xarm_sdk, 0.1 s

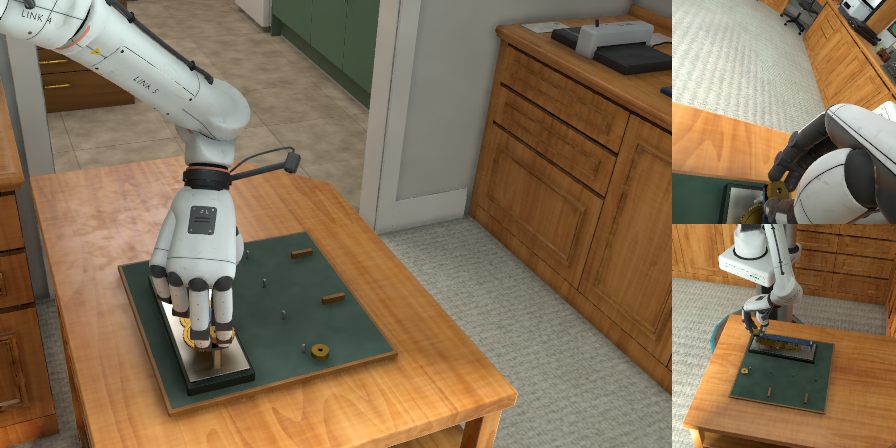R 456 297 108, 0 0 -100, -10 -100 0, 17, tips 21 47 177, 34 85 178, 8 85 178, -14 61 80, -31 59 72. Base. Camera 506 -515 792, 11 84 -53, 99 -9 7
arm.set_servo_cartesian([456.5, 297.4, 108.0, 179.9, 0.0, -5.6])
arm.set_gripper_position(104)
arm.move_thumb(20.7, 46.6, 176.7)
arm.move_index(33.6, 84.5, 177.8)
arm.move_middle(8.3, 84.5, 177.7)
arm.move_ring(-14.2, 60.5, 79.6)
arm.move_little(-31.3, 59.4, 72.2)
base.move(0.0, 0.0, 0.0)

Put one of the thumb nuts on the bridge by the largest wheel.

arm.set_servo_cartesian([456.9, 297.6, 107.9, 179.9, 0.0, -5.5])
arm.set_gripper_position(112)
arm.move_thumb(20.7, 42.6, 176.7)
arm.move_index(36.6, 87.5, 177.8)
arm.move_middle(5.3, 87.5, 177.7)
arm.move_ring(-14.2, 59.5, 82.6)
arm.move_little(-31.3, 58.4, 74.2)
base.move(0.1, 0.0, 0.0)
